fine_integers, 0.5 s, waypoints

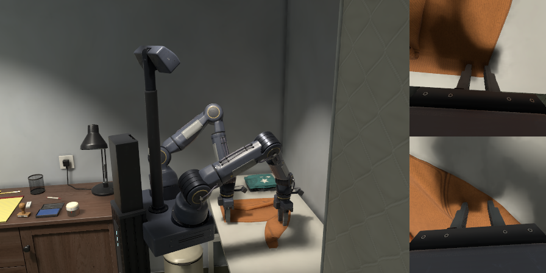R 546 -150 774, 0 0 -100, -18 -98 0, 38. L 326 6 774, 0 0 -100, -34 -94 0, 24. Base. Camera -498 -1456 1702, 42 86 -29, 90 -44 -3
54581,-15031,77421,31280,-2798,-23,3783,32627,556,77434,30913,-5482,13,2397,0,0,0

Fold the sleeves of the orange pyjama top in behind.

54675,-14447,77145,31283,-2803,-34,2678,32766,814,77284,30922,-5488,-15,1391,26,17,4
